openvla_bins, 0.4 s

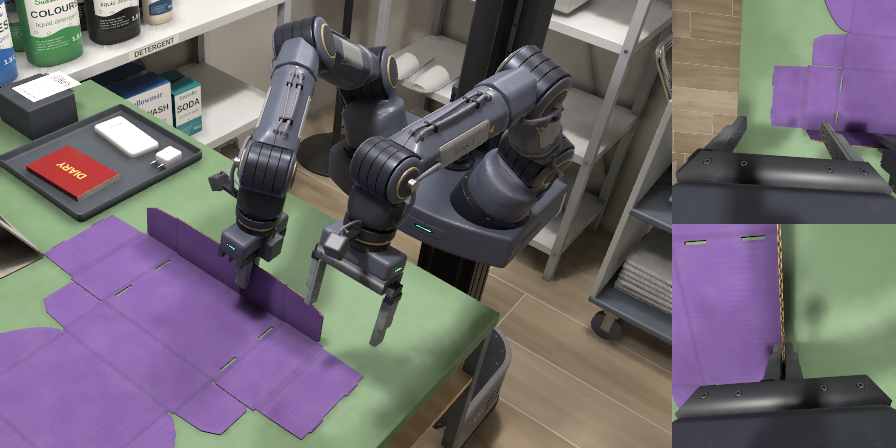R -147 87 1211, -22 74 64, 56 -44 70, 4. L 11 125 1029, -23 86 45, -78 -44 44, 104. Base. Camera 881, 8 -77 -63

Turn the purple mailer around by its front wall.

136 128 128 130 118 118 0 134 124 134 134 126 134 176 128 128 128
